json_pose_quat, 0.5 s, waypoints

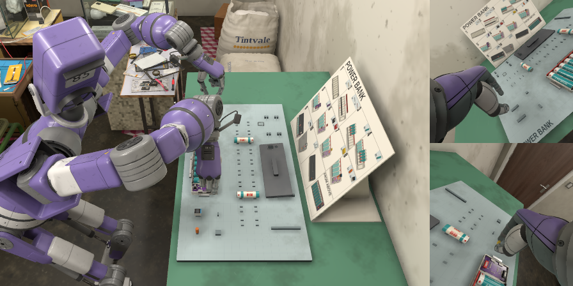R 496 -130 70, 0 0 -100, 1 -100 0, 2, tips 15 33 125, 16 57 126, 7 44 65, -10 41 58. L 489 252 111, 0 -1 -100, -98 18 0, 13, tips 15 -27 124, 15 -66 125, 6 -43 74, -10 -40 66. Base. Camera 509 -857 911, -1 73 -68, 100 0 -1
{"right": {"position": [0.496, -0.130, 0.070], "rotation": [0.002, -1.000, -0.003, -0.002], "gripper": 0.002, "thumb": [0.015, 0.033, 0.125], "index": [0.016, 0.057, 0.126], "middle": [0.007, 0.044, 0.065], "ring": [-0.010, 0.041, 0.058]}, "left": {"position": [0.489, 0.252, 0.111], "rotation": [0.002, 0.641, -0.768, 0.002], "gripper": 0.013, "thumb": [0.015, -0.027, 0.124], "index": [0.015, -0.066, 0.125], "middle": [0.006, -0.043, 0.074], "ring": [-0.010, -0.040, 0.066]}, "base": [0.000, 0.000, 0.000]}

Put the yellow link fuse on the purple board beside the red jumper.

{"right": {"position": [0.486, -0.091, 0.048], "rotation": [0.002, -1.000, 0.000, 0.004], "gripper": 0.000, "thumb": [0.016, 0.041, 0.123], "index": [0.017, 0.051, 0.123], "middle": [0.007, 0.045, 0.065], "ring": [-0.010, 0.042, 0.058]}, "base": [0.000, -0.001, -0.001]}
